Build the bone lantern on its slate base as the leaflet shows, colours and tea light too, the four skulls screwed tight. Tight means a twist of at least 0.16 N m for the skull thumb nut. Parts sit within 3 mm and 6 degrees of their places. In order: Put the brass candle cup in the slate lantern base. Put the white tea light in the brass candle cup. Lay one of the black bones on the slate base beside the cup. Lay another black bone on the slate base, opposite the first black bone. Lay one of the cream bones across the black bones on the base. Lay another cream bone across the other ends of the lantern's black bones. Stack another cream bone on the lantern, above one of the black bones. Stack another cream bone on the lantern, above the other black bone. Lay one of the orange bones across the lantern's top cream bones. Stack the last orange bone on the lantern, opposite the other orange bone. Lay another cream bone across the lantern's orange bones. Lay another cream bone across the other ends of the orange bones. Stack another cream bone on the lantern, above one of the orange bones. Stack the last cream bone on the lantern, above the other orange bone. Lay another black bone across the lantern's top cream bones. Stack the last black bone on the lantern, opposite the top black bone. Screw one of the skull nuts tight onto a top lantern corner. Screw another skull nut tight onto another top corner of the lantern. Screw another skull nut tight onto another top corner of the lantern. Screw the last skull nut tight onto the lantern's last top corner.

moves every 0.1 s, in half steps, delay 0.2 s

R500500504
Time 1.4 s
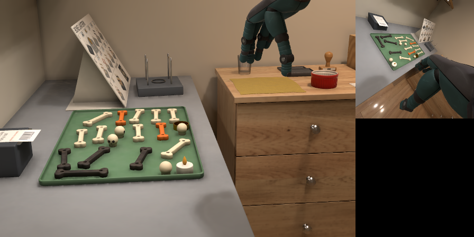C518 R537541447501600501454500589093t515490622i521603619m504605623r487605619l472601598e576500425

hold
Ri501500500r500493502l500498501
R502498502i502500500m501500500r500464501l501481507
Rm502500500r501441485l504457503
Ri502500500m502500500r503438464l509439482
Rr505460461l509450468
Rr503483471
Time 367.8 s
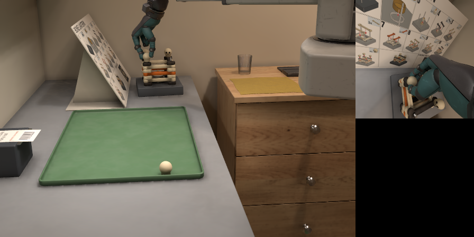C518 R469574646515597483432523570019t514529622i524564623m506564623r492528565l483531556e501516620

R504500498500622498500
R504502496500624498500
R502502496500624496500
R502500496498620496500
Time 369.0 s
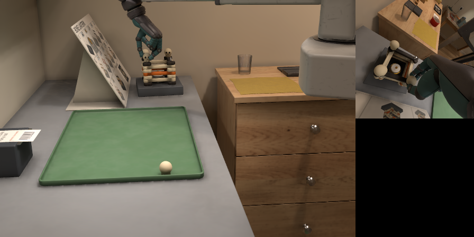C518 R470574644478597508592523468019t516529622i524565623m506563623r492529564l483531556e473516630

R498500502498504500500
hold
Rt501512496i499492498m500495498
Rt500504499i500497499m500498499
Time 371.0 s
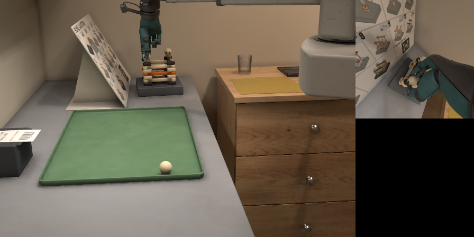C518 R470574645509597478467523592033t516523622i524571623m506572623r492530577l482532568e497517615

R496498498502376502500
R496500498500378502500
R498500498500378502500
R498500498498378502500
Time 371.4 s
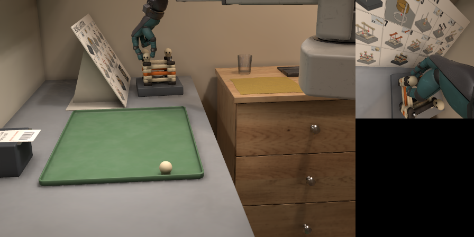C518 R469574645523597496405523522033t516523622i524571623m506572623r492531578l482532570e502516625

R498498496498376502500
R500498496500376500500
R502500496500378500500
R502500496498376500500
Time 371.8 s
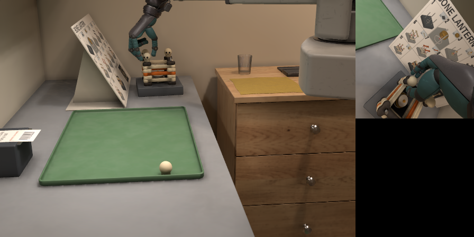C518 R469574645519597513417523449033t516523622i524571623m506572623r492531578l482532570e498516637

R502500498498378498500
R502500500500378498500
R504500500500378498500
R504500500500376498500
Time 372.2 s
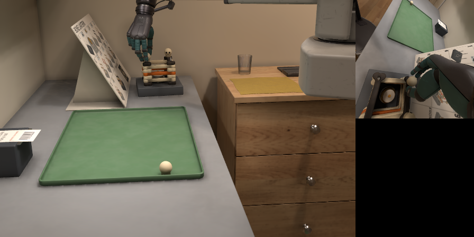C518 R469574645499597523500523403033t516523622i524571623m506572623r492531578l482532570e486516643

R502500502500386498500t499502500i500495500m500498500
R500500500500426498500t499505500i500492500m500494500
R500500500500472498500i500491499
Rt500505500i500492499m500494500
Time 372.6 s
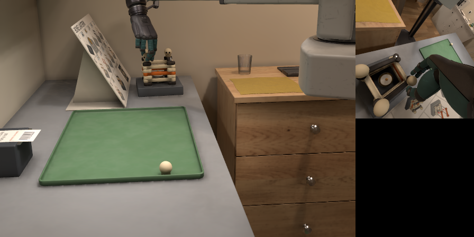C518 R470574645485597518559523423026t515526622i524566623m506569623r492531578l482532570e476516638

Rt500505500i500498500m500494500
Rt500500499m500494500
Rt500502499i499497499m500499499
R498500500500502500500t501508498i499494499m500497498r500500498l500500499
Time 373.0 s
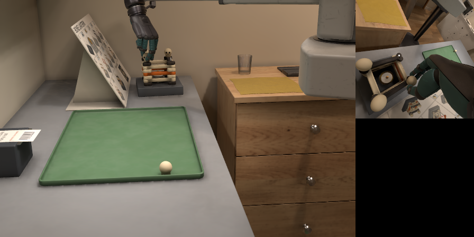C518 R470574644486597518560523423022t515527622i524565623m506564624r492531578l482532570e476517638

Rt501514496i498491498m500494497r500499496l501499496
Rt501514496l502499496
R500498500500508500500i498491498m500493498r500499496l502499496
R498498500500548500500t501513496i499490498r500499496l502500496
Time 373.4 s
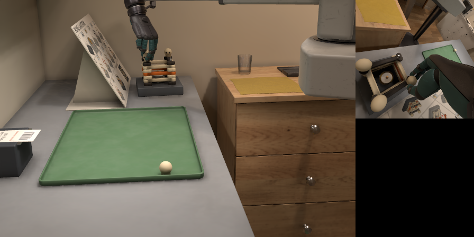C518 R470574645486597518559523423020t515529622i524565623m506564623r492530575l483531567e476517638

R496500500500592500500t502514496r500499496l501499496
R494500500498616500500m499493497r500499496l501499496
R494498502498622500500t503515495m499492497r500499496l500499496
R496498502498622502500r500499496
